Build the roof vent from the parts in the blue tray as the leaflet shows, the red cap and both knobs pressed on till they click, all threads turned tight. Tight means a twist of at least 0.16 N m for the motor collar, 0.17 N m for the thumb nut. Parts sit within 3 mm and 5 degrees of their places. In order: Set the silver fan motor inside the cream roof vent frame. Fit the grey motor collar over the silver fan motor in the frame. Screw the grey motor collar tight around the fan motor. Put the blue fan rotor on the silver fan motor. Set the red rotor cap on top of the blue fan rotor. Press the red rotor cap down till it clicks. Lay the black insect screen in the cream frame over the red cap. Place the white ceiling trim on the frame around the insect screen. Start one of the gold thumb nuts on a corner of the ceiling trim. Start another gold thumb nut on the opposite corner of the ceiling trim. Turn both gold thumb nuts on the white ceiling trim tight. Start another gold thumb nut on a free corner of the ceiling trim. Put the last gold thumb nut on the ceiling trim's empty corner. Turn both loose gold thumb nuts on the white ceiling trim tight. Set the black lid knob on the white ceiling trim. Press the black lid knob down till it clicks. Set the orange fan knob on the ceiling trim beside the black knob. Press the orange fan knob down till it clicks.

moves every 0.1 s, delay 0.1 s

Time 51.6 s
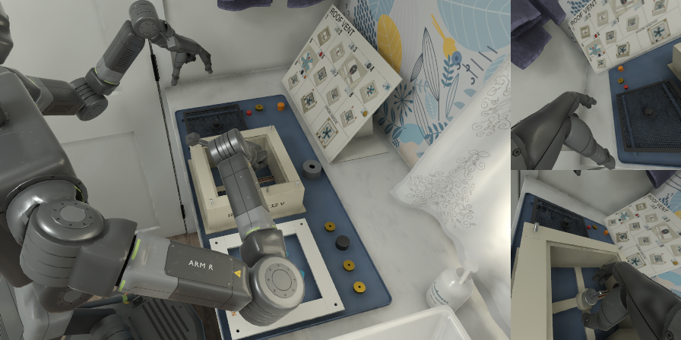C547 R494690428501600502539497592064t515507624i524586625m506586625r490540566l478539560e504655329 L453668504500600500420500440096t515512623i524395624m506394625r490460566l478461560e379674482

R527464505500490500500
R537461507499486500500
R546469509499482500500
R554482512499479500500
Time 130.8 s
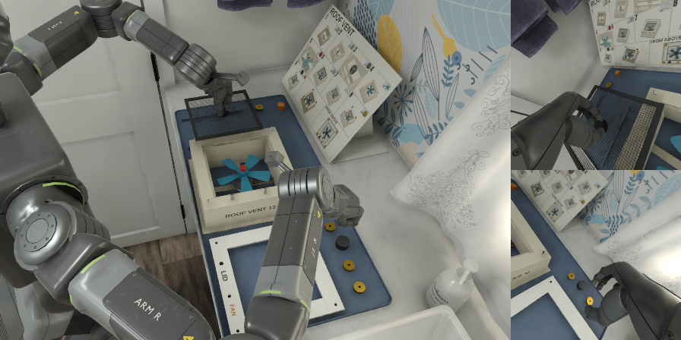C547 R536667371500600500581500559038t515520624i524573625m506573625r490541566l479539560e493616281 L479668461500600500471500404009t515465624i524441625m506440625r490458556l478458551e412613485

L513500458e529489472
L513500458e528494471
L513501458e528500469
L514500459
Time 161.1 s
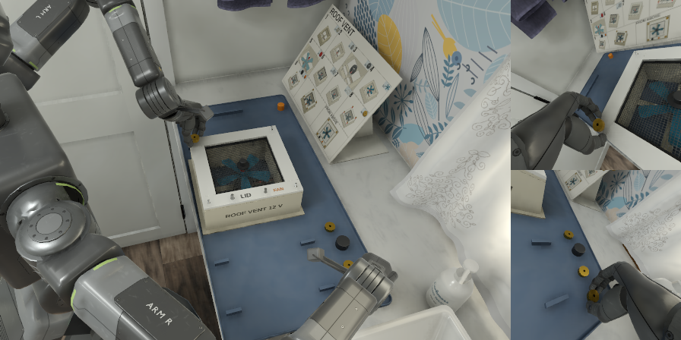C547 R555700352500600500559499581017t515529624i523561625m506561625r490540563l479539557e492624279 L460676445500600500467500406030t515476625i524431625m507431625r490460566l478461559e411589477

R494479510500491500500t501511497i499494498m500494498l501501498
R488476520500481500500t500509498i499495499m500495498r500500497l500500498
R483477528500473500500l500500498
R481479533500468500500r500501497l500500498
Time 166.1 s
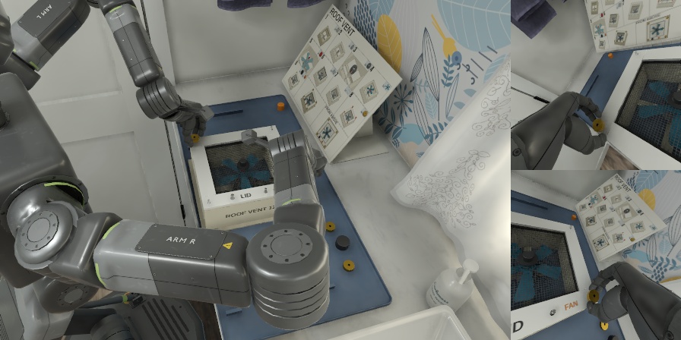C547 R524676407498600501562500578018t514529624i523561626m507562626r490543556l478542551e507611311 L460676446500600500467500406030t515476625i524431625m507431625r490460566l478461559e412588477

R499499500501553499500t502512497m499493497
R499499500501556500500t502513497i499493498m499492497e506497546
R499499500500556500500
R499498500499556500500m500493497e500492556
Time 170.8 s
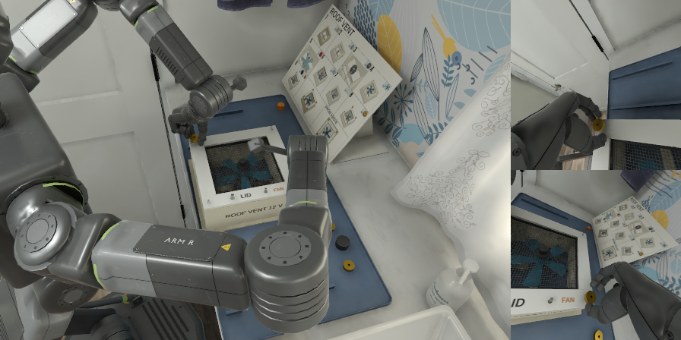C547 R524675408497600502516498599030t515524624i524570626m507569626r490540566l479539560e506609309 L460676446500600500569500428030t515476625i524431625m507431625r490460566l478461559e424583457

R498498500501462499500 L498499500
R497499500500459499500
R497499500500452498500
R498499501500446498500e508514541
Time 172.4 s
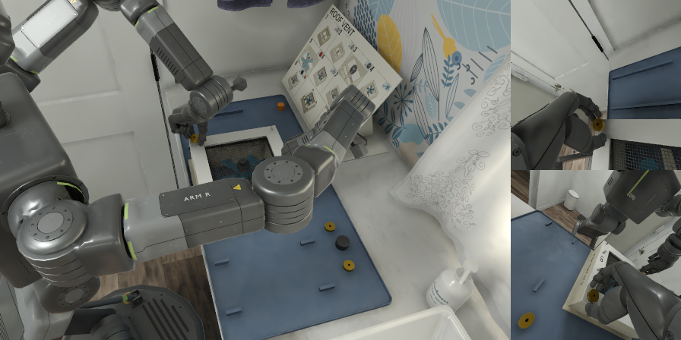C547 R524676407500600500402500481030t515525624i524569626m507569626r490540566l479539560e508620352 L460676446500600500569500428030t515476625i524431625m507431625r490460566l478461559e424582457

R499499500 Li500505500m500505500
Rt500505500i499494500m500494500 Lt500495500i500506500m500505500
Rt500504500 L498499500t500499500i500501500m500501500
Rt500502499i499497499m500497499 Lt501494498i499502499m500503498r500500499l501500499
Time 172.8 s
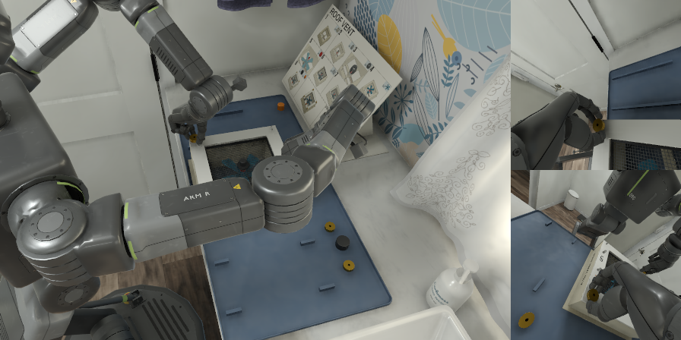C547 R524676407500600500402500481019t515529625i524564626m507563626r490540566l479539560e508620352 L460676446500600500569500428020t515471625i524436626m506436626r490460566l478461559e424582457

Rt501508497i499495498m500495497r500500498l500501498 Lt501488496i499504498m500505497r500500497l501500497
Rt501513496i499493497m499493496r500500497l501500497 Lt501487496i499506498m500506498
Rr500500497l501500497 Lt501487496m500506498r500500497l501500497
R499498500i499493498r500500497l501500497 Lr500500497
Rr500500497 Lr500500497l500500498
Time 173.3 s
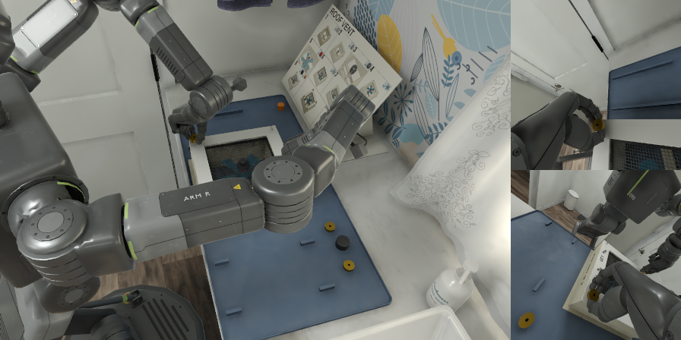C547 R524676407500600500402500481017t515531624i524563625m506562625r490540563l479539557e508621352 L460677446500600500569500428017t516469624i524437625m507436625r490460562l479461556e424583457

Rr500500497l500500498 Lt500488497r500500497l500500498
Ri499492498r500500497l500500498
R499498500500510500500 L498499500500511500500r500499497l500499498e498503507
R499498500500525500500r500501498l500501498 L498499500500525500500e494509519
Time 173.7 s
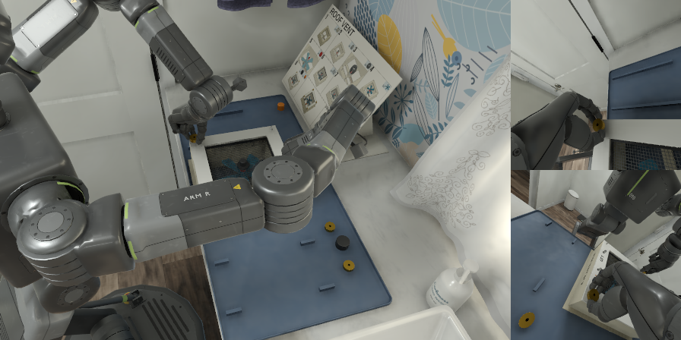C547 R524676407500600500402500482017t515531624i524563625m506562625r490540559l479539554e508620351 L460677446500600500568500427017t515469624i524437625m507436625r491460559l479461553e423583458

R499498500500541499500 L498499500500540500500e489515530
R499498499500552499500 L498499501500551500500m499506498r499499499l500499499e484518536
R499498499501557500500r500501499l500501499e503496441 L498499500500556499500e479519539
R499498499501559500500 L498499500500558499500
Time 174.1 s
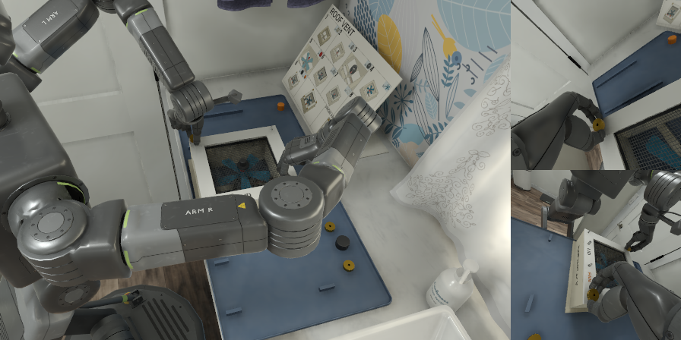C547 R524676407501600499408501540017t514531624i524563626m506563625r490541558l479540552e510620332 L460676446499600500515500401017t516469624i524437625m506437625r490459557l479459552e417589472

R499498500501559500500 L498499501500558499500t499487496r500498499l500499499
R499498500501558500500t502511497r499501499l500501499 L498499501500557500500
R499498500501552500500e491478464 L498499501500551500500
R499498500501544499500 L498499501500543499500
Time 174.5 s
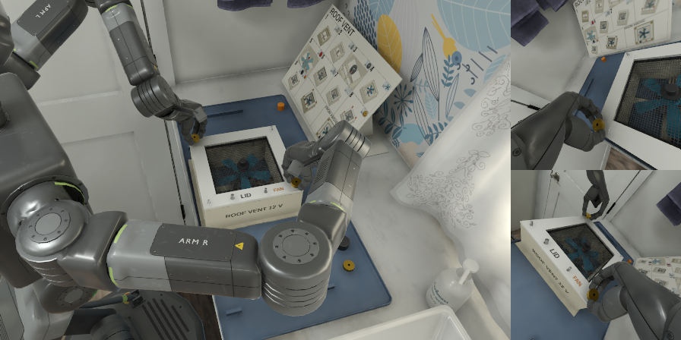C547 R524676407500600499465501594017t514531624i524563626m506562625r490542556l478542551e508615313 L460677446499600500440500420017t515469624i524437625m506437625r490457556l478458551e403590484

R499498500501539499500e493473487 L498499501500538499500e466500520
R498499500501536500500 L499499501500535500500
R498499500501534500500e496483498 L499499501500534500500
R498499500500533500500e499497499 L499499501499534500500
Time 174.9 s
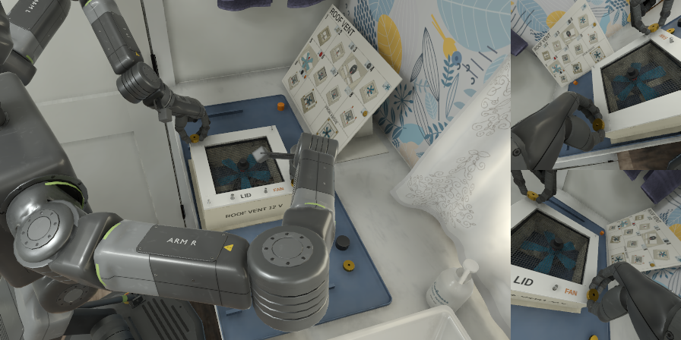C547 R524676407500600499518500598017t515531624i524563625m506562625r490542556l478542551e506606310 L459677446500600501407500462017t515469624i524437625m506437625r490457556l478458551e390590491

R498499500500533500500e502509500 L499499501499533500500e476497507
R499498500500531500500e503512501 L499499501499529500500
R499498500501526500500 L499499500500524499500
R499498500501523499500 L499499500500522500500
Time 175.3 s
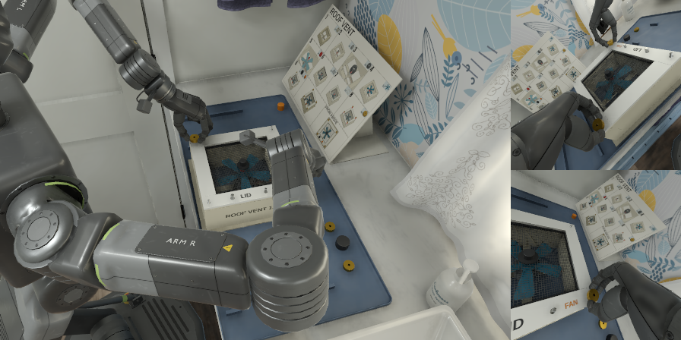C547 R524676407500600500558500581017t514531624i524563625m506562625r490542556l478542551e507609311 L459677446500600500400500505017t515469624i524437625m506437625r490457556l478458551e383589492

R499498500500521499500 L499499500500521500500e501481490
R499498500500521500500t503512497m500495499r500501500 L498499500500521500500e506476485
R499498500500521500500 L499499500500521500500e505483489
R499498500500520500500 L500499500500519499500
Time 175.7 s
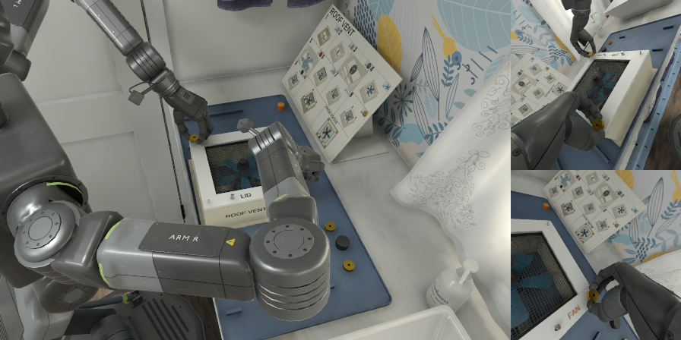C547 R524676407500600500580500560017t515530624i524562625m506562625r490543556l478542551e508609316 L459677446499600500406500534017t515468624i524437625m506436625r490457556l478458551e384581488

R498498501500518500500 L500499500500517499500
R498498501500517500500 L499499500500517500500
R499499501500516500500 L499499500500518500500e489543523
R499499500500516500500 L499499500500518500500
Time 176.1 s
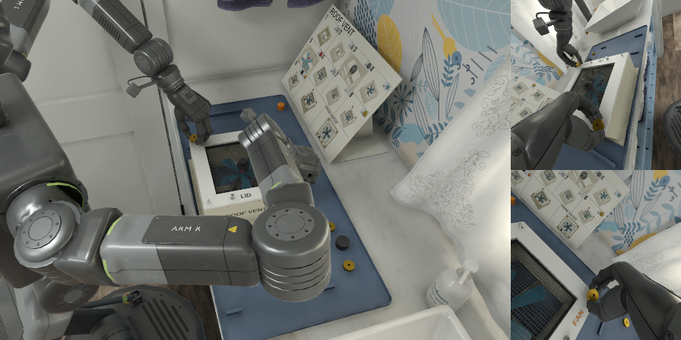C547 R523676407500600500592499538017t515530624i524563625m506562626r490543556l478542551e509608321 L459677446500600500417500556017t515469624i524437625m506437625r490457556l478458551e381593495

R499498500500517500500 L499499500500517500500e495537514
R499499500500523500500 L499499500500524500500t498488496e499543512
R499499501500536500500 L499499500500537500500e510550508
R499499501500548500500 L499499500500549500500
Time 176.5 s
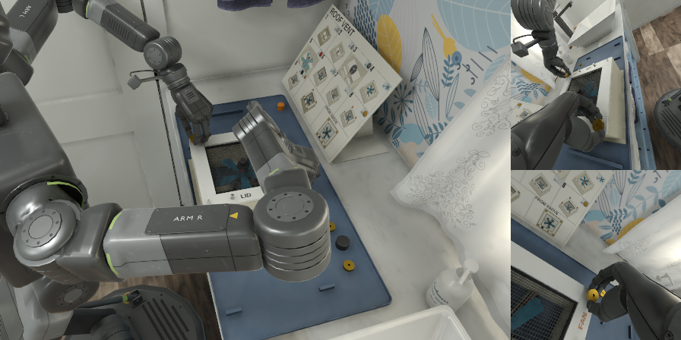C547 R524676407500600501600499509017t515530624i524562625m506562625r490543556l478542551e509608331 L459677446500600500438500579017t515469624i524437625m506437625r490457556l478458551e381610500

R499499501500555500500e497502551 L499499500500555500500
R499499501500558500500e494501550 L500499500500558500500
R499499500500558501500e489490550 L500499499500559500500
R499499499500556501500e487486543 L499499499500557500500
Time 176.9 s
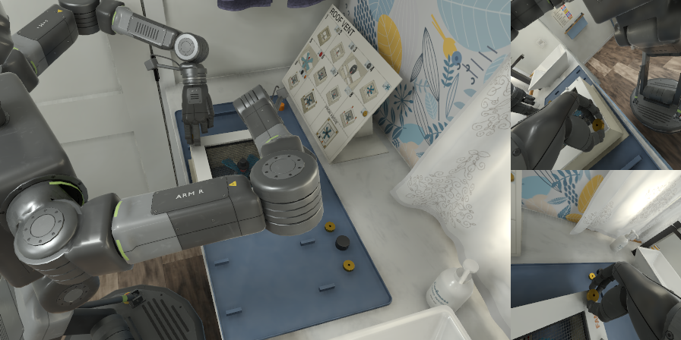C547 R524676408501600500578500437017t514530624i524562625m506562626r490543556l478542551e507607350 L460677446500600500510500599017t514469624i524437625m506436625r490457556l478458551e397618495

R499498500500549500500e487488535 L499498499500549500500
R499498500500538500500 L499498499501539501500e531495480
R499498500500521500500 L499499499501522501500
hold
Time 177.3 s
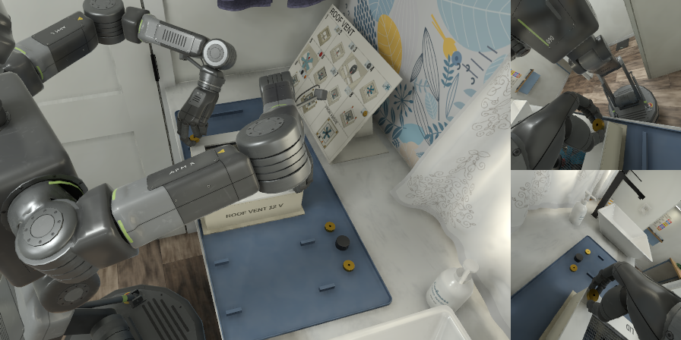C547 R524676408501600500527500404017t515531624i524563626m506562626r490543556l478542551e503605360 L460677446500600499566501575017t514469624i524437625m506436625r490457556l478458551e409617488

hold
hold
hold
Rt501508498i499495499m500497499 Lt500492498i500503499m500505498
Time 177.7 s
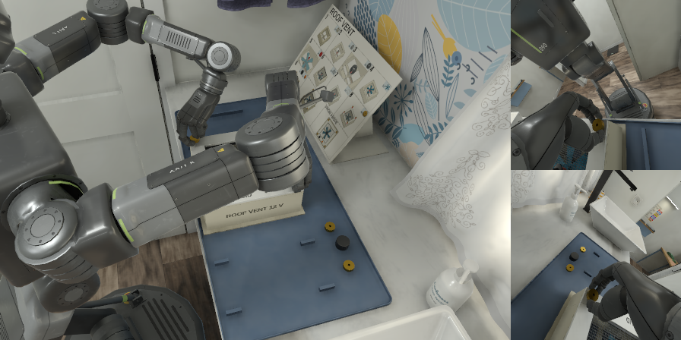C547 R524676408500600500524500403017t515531624i524563626m506562626r490543556l478542551e503605360 L460677446500600499568501573017t514469624i524437625m506436625r490457556l478458551e409617488

Rt500502500i500499500m500499500 Lt500498500i500501500m500501500
Rt500499500i500501500m500501500 Lt500501500i500499500m500499500
R499499499t500499500i500501500m500501500 Lt500501500i500498500m500498500
R499499499t500498500i500502500m500502500 Lt500502500i500498500m500498500
Rt500498500i500502500m500503500 Lt500502500i500497500m500497500
Rt500495500i500505500m500506500r500499502l500499501 Lt500503500i500497500m500497500
Rt500497500r500498504l501497503 Lt500503500r500501502l500501501
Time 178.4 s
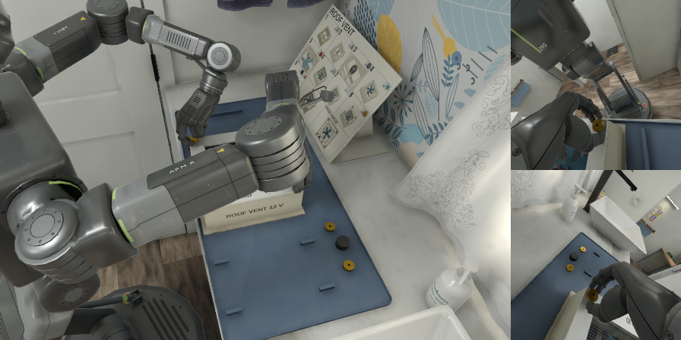C547 R524676408500600500524500403024t515527624i524566626m506566626r490543556l478542551e503605360 L460677446500600499568501573024t514472624i524434625m506433625r490457556l478458551e409617488

Rr500499503l500499504 Li500498500r500502506l501502505
Ri500500499m500501499r500499506l501499503 Lt501502500m500499500r500501504l500501504
R499498499500496500500l500501504 L499498499500496500500t501501500r500503504l500500504
R499497499500482500500r500499505 L499497499500482500500i500499500r500502504l501501504
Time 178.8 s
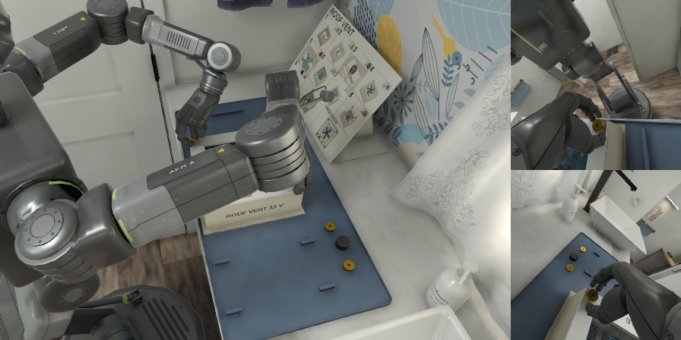C547 R524676408500600500525500403030t515525624i524569625m506570625r490541562l478540555e503605360 L460677446500600500568501573029t515475624i524432625m506431625r490459561l478460555e409617488

R499495499500467500500r500500502l500500502 L498495500500467500500e475497516
R498494500500454500500r500500502e503484477 L497495501500454500500l501501503e463494522
R498495500500446500500r500500501l501500501e503482470 L497495500500446500500r500499502e456492522
R498496499500442500500l501500501e504484462 L498496500500442500500m501500500l500500501e453490520
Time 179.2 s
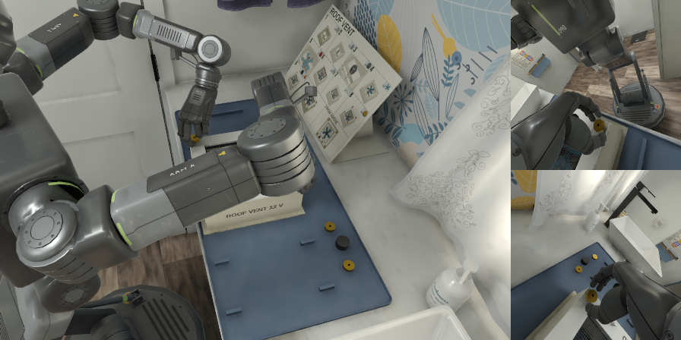C547 R524675408500600500569500427030t515525624i524569625m506570625r490540566l478540558e505599351 L460676446499600500524500597029t515475624i524431625m506431625r490461565l479461559e396615495

R499499498500444500500e505491457 L499498499500443499500e455487514
R500499498500447500500l500499501 L500498499500446499500
R500499499500451500500 L500499498500450500500e471471503
R499499499500458500500 L500499499500458500500e484463496
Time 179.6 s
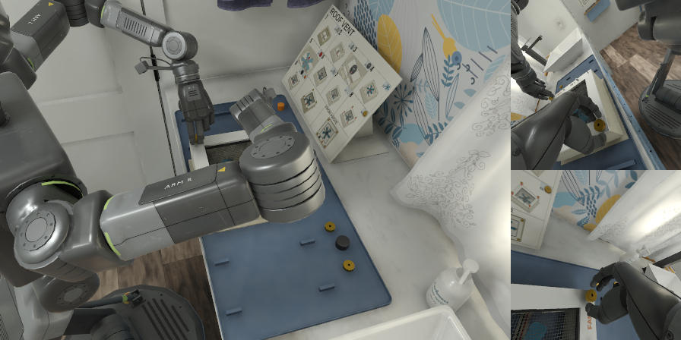C547 R523675408500600500600500496030t515525624i524569625m506570625r490540566l479539559e506597333 L459675447500600500449500586030t515475624i524431625m507431625r490460566l479461560e380607499

R500499498500466500500 L500498499500466499500
R500499499500472500500 L499498499500471499500
R500500499500473500500e498503476 L498499499499473500500e501474490
R499499499501472500500 L498499499499472501500e500489496
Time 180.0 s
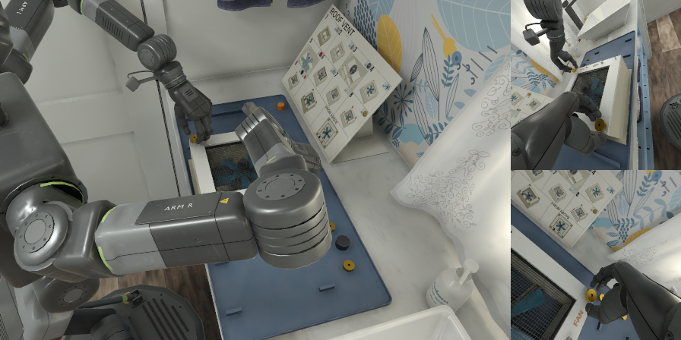C547 R523675407500600499590500543030t515525624i524569625m506570625r490540566l478539559e506599321 L459675446500600500415500553030t515475624i524431625m507431625r490460566l479461560e378593496

R499499499501471500500 L499500499500471501500e500510504
R499498500500470500500e496500482 L500499499500469500500e501523509
R500499499499470500500 L500499500500469499500e504527508
R499498500500469500500 L500498500500468499500e511522504
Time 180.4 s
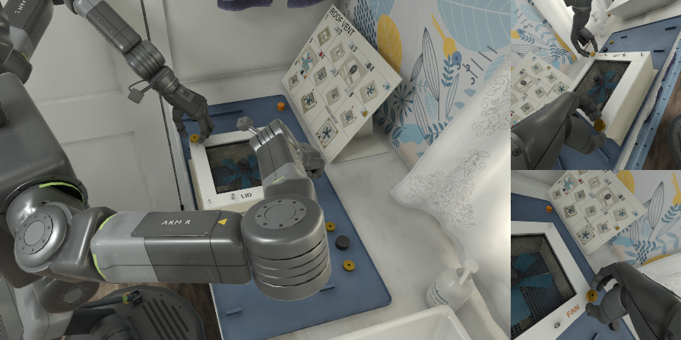C547 R523675407500600500565500576030t515525624i524569625m506570625r490540566l478539559e505599314 L459675446499600500401499515030t515475624i524431625m507431625r490460566l479461560e379600498

R499499499500468500500 L500498500500467499500
R500499499500468500500e503521490 L500499499500467500500
R500500499500467500500e505532490 L499500499500467500500
R500500498500466500500 L500499499500466500500
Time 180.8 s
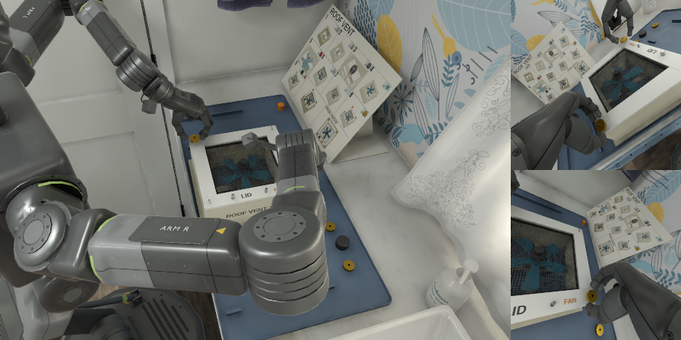C547 R524675407500600499526501596030t515525624i524569625m506570625r490540566l478539559e506606310 L459675446500600499405500469030t515475624i524431625m507431625r490460566l479461560e388603496

R500498499500464500500 L499499499500464500500e536494483
R498498501500462500500 L499499500500463501500
R498499501500456500500 L499499500501458501500
R498499500500451500500 L499500500500452501500
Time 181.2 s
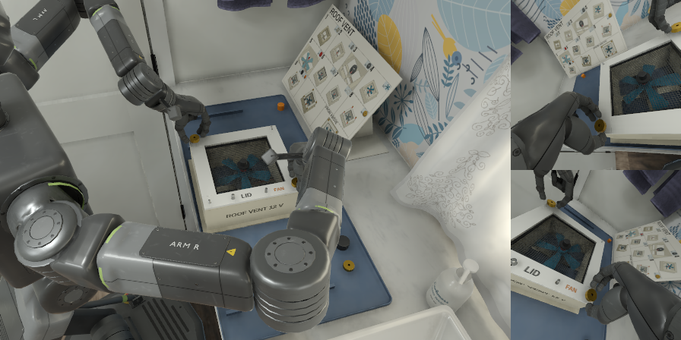C547 R524675407500600499475501597030t515525624i524569625m506570625r490540566l478539559e508615314 L460675446500600499432500427030t515475624i524431625m507431625r490460566l479461560e403602489

R499499501501446500500e508512543 L499500500500447500500e540496470
R499499501500443500500 L498500500500443500500e536481464
R498499501500442499500 L498499500501442500500e530484467
R497501500500442499500 L499501500500442500500e524496474
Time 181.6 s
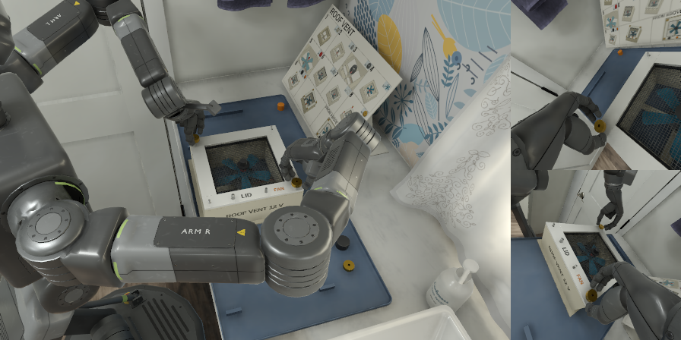C547 R524675407500600500415500553030t515525624i524569625m506570625r490540566l478539559e510619334 L460675446500600500502500400030t515475624i524431625m507431625r490460566l479461560e417599477

R498502501499452500500 L499502500500453501500e516495480
R498501501499466500500 L498502500500467501500e512465465
R499501500499475499500 L498501500500476500500e509449454
R499501498499480499500 L499499500500480499500e506458457
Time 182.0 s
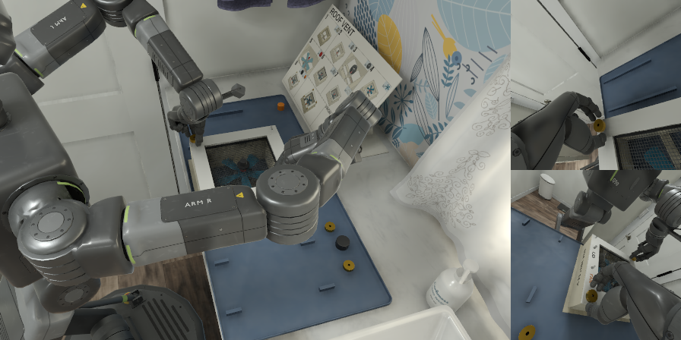C547 R524676408499600501400499495030t515525624i524569625m506570625r490540566l478539559e508620349 L460677446499600500558500418030t515475624i524431625m507431625r490460566l479461560e423587463

R498501498499488499500 L499499499500488500500
R499500500 L499500501499496500500
hold
hold
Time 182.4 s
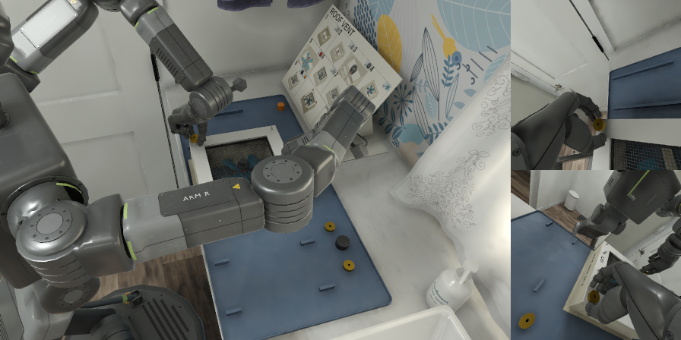C547 R524676407500600500402500481030t515525624i524569625m506570625r490540566l478539559e508620353 L460677446500600500569500428030t515475624i524431625m507431625r490460566l479461560e423583458

Rt500501500 L498499499500500500500i500499500m500501500
Rt500505500i500496500m501496500 Lt500495500i500504500m500505500
R499499500 Li500504500
Rt500505500i500496500m500496500 Lm500505500
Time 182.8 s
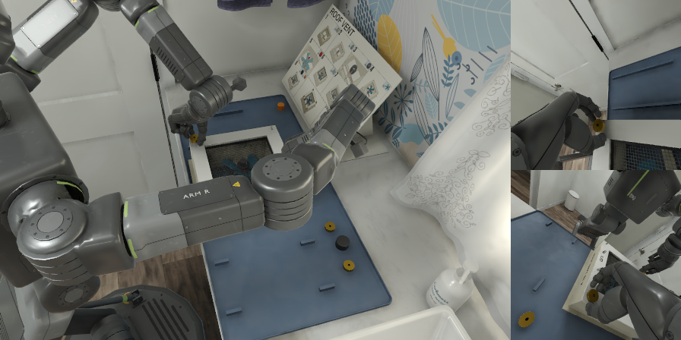C547 R524676407500600500402500481025t515528624i524567625m506568625r490540566l478539559e508620353 L460677446500600500569500428025t515473624i524433625m507434625r490460566l479461560e423583458

Rt500504500i500496500m500495500 Lt500496500i500504500m500504500
Rt500499500i500496500 Lm500501500
R498499501500503500500t500503499i499500500m500500499 L498499501500503500500t500501500i500504500
R499499500500515500500t501510497i499498499m500498498r500500498l501500499 L498499500500515500500t500496499i499500500m499503499e497503508
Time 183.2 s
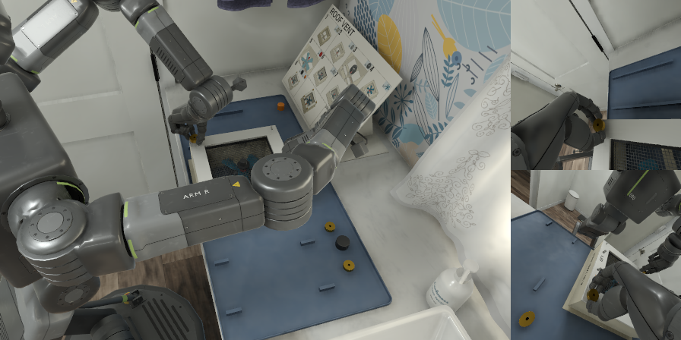C547 R524676408500600500402500481020t515529625i524563625m507564625r490540566l478539559e508620353 L460677446500600500569500428020t515471625i524436625m507436626r490460566l479461560e423583458

R499499500500530500500t501515495i499496498m499496498r500500497l501500497 L498500500500530500500t501490497i499502499m499506498r500500498l500500498e494512521
R498499499501544499500t502514496i499494498r500500497 L498500500500544500500t501484495i499504498m499507497r500500497l501500497e489516531
R497498500501553499500m500494498r500500497l501500497 L498499501500553499500t501488497m500505498r500500497e483518536
R497498500501558500500r500500497 L498499501500557499500t500491498m500504499r500500497l501499497e478517537
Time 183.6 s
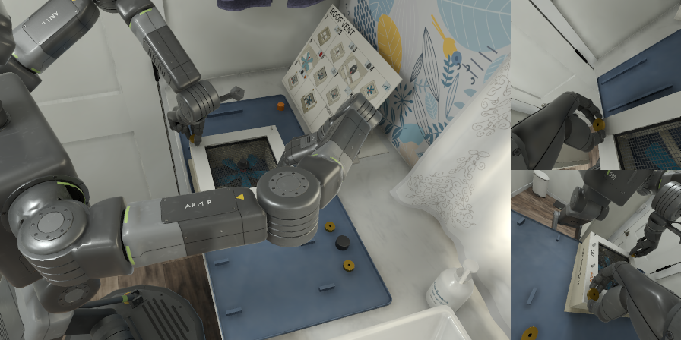C547 R524677408501600500404501527018t514532624i524564625m506564624r490540563l479539557e510620337 L460677446499600499529500404017t516469624i524436625m506439625r490460563l479461557e419588469

R498498500501558500500r500500497l500500498 L499499501500557499500t500490497i499505499r500500497
R498498500501556500500m500495499r500500497l500500498e495491448 L499499501500556499500t500488497i499506499m500505498r500500497l500500498
R498498500501554500500 L499499501500554499500t500487496r500500497l500500498
R498498501501548500500r500501497l500501498e492477471 L499499500500548499500t499487496l500500498
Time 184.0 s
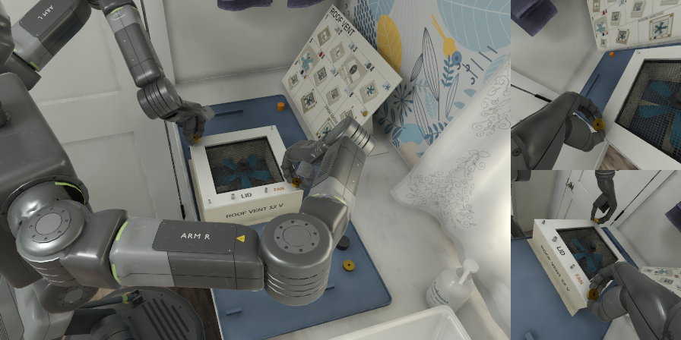C547 R524676407501600499453501588018t514531624i524564625m507564625r490540560l479539554e509616316 L459677446500600500451500413017t516469624i523436625m506438625r490460560l479460554e406589481

R498499501501541500500 L499499500500541499500t499490497r500499498l500499498
R498499501501537500500 L499499500500536499500t499493498i500505499m500504499r500499498l500499498e468501518
R498499501500535500500r500501499l500501499 L499499500500534500500
R498499501500534500500e496481499 L499499500500534500500t500492498r499499499l500499499
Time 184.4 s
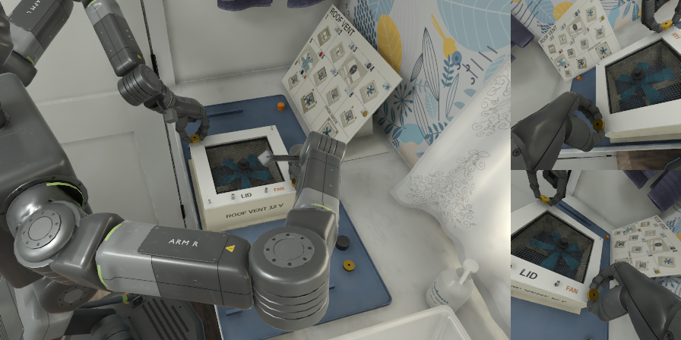C547 R524677407500600500509500600018t514531624i524563625m507563625r490541557l478540552e506606310 L459677446500600500412500453017t515469624i524436625m506438625r491459557l479459552e393590489

R498499501500532500500e499495500 L499499500500533500500
R498499501500532499500t503514496r499501499l500501499e502508500 L498499500500532499500
R499499501500529499500e504514504 L498499500499528500500r500498499
R499498501500526499500 L498499500499524500500
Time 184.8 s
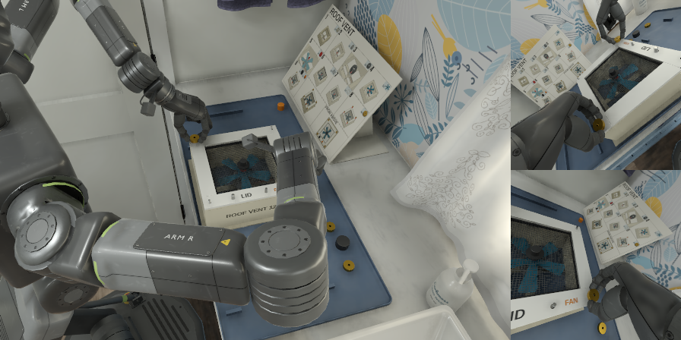C547 R524677407500600500551500586018t514531624i524563625m507564625r490542556l478542551e506607310 L459677446500600500400500497017t514469624i524436625m506438626r490458556l478458551e384589492

R499498501500523499500 L499499500500522500500
R499498501499522499500 L498499499500522500500e502480489
R499498501499521500500 L498500499500522500500
R500498500500520500500 L499499500500520500500e507482487
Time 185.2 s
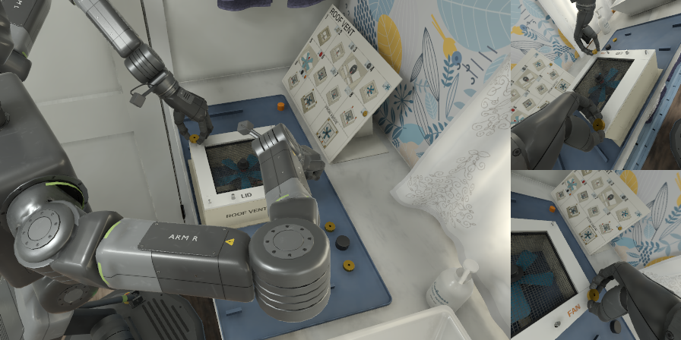C547 R523676408500600500576500565018t514531624i524563625m507564625r490542556l478542551e507608315 L459677446499600500404499529017t514469624i524436625m506438626r490457556l478458551e384581488

R500498500500518499500 L499499500500517499500
R500498500499517499500t504511497i499496499m499495498r500501500 L499499500500516499500
R499498501499516499500t503509498i499497499m499496498 L499499500500516500500
R499499501499516500500 L499499500500516500500e489540522
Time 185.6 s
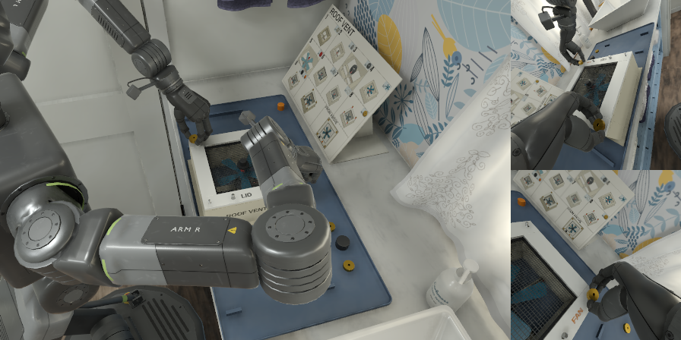C547 R523676408500600500590500544018t515531624i524564625m506564625r490543556l478542551e508608320 L459677446500600500414500551017t515469624i524437625m506439625r490457556l478458551e382588492

R500498500500516500500i500496499 L499499500500516500500
R500498500500515500500t502511497i500495499 L499499500500516500500e494535514
R499499500500517500500t502513496m500496498 L499499500500517500500
R499499500500529500500t502514496i499495499m500495498e501496529 L499499500500529500500e504545509
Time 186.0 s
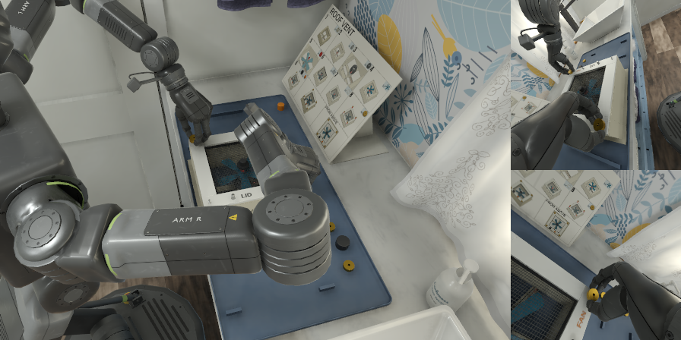C547 R523676408500600500597500524018t515531624i524563625m506563625r490543556l478542551e509607326 L460677446500600500427500569017t515469624i524436625m506439625r490457556l478458551e380602498

R500499500500543500500 L499499500500543500500
R500499501499552500500t502513496i499494498 L499500501499553500500
R500499500499557500500e496506550 L499499500500557499500
R500499499499558500500e492499548 L499499499500559499500t499491497i498507497m501505497
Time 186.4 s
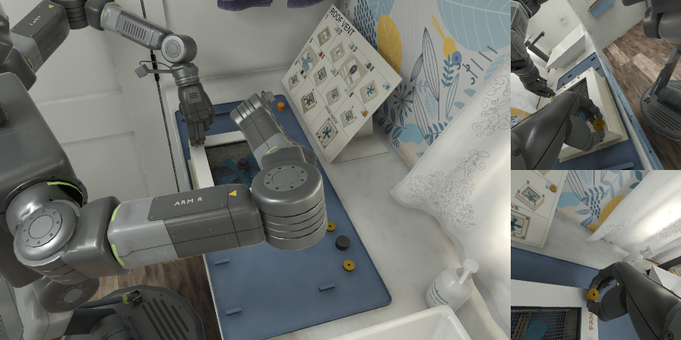C547 R523677408500600500593500464017t514531624i524563625m506564625r490543556l478542551e508608343 L460677446500600499479500598017t515468624i524435626m506438626r490457556l478458551e390617498

R500499499500559500500e488491546 L499499499501559500500
R500498499500554499500e488492538 L499499500501553500500t500493498i499506498m500505498
R499498499500545499500e489493530 L499499500501545500500m500504499
R499498499500529500500e492494518 L498499500500529500500
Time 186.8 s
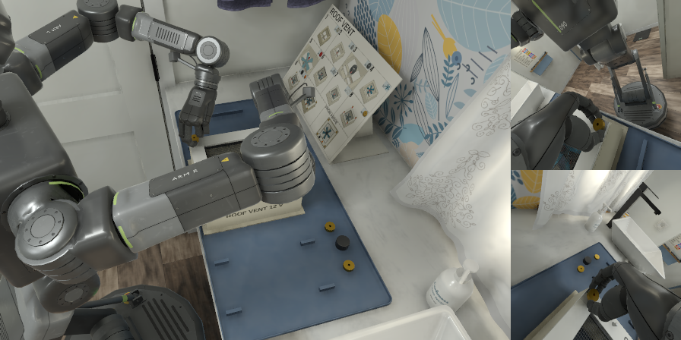C547 R524677408501600500541500409017t514531624i524563625m506564625r490543556l478542551e504605359 L460677446500600499554500584017t514468624i524436625m506437625r490457556l478458551e407618490

R500498499500513501500t503512497i499496499 L498499500500513500500
Rt503509498i499497499m500497499
Rt503511497m500496499 L498499500501500500500
Rt503513496i499496499m500496498 Lt501490497i499506498m500506498
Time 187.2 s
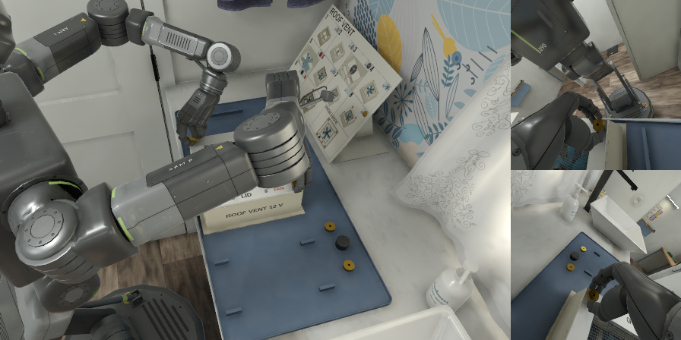C547 R524677408500600500524500403018t515531624i524563625m506564625r490543556l478542551e503604361 L460677446500600499569500573017t514469624i524436625m507438625r490457556l478458551e409619488

Rt502509498i499497499m500497499 Lt501493498i499504499m500504499
Rt500502500i500499500m500499500 Lt500498500i500501500m500501500
Rt500499500i500501500m500501500 Lt500501500i500499500m500499500
Rt500499500i500502500m500502500 Lt500501500i500498500m500498500
Rt501498500i500502500m500502500 L499499500t500502500i500498500m500498500
Rt501498500i500503500m500503500 Lt500502500i500497500m500497500
Rt500497500 Lt500503500i500497500m500496500
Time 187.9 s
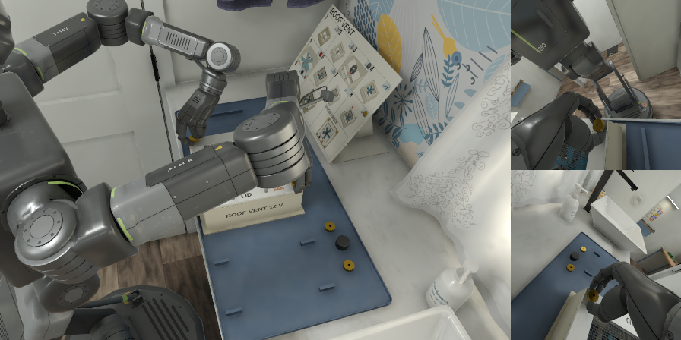C547 R524676408500600500524500403023t514528625i524566625m506566625r490543556l478542551e503604361 L460677446500600500569500573022t513472624i524434625m507435626r490457556l478458551e409618488

Rt500497500i500502500m500502500r500498502l500499501 Li500499500
Ri500502500m500502500r500499504l501498505 Lt501502500i500499500m500497500r500501502l500500503
Rr500497505l500499504 Lt502502500r500502506l500501503
R498499500500496499500r500499506l501498504 L499498499500496500500r500501504l501502506
